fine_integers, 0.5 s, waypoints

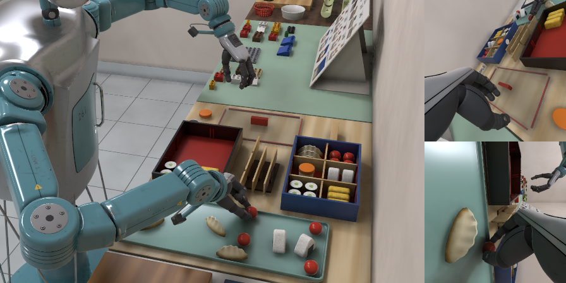R 566 -208 826, 64 4 -77, -6 100 0, 11, tips 15 27 124, 15 64 126, 7 43 74. L 529 259 911, 0 0 -100, -77 64 0, 40, tips 15 -20 124, 21 -74 125, 4 -74 125. Base. Camera 550 -1079 1590, -6 83 -55, 100 6 -1
56569,-20807,82617,-803,24419,233,1139,1520,2728,12433,1534,6403,12606,668,4332,7382,52900,25896,91131,13266,-28432,19,3971,1517,-1955,12419,2100,-7422,12548,426,-7430,12509,0,0,0

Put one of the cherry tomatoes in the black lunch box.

56575,-20816,82608,-802,24420,231,0,1516,3305,12340,1532,5846,12431,674,4348,6932,52917,25906,91129,13264,-28433,19,3978,1531,-1850,12427,2096,-7405,12547,422,-7366,12503,4,-9,-1
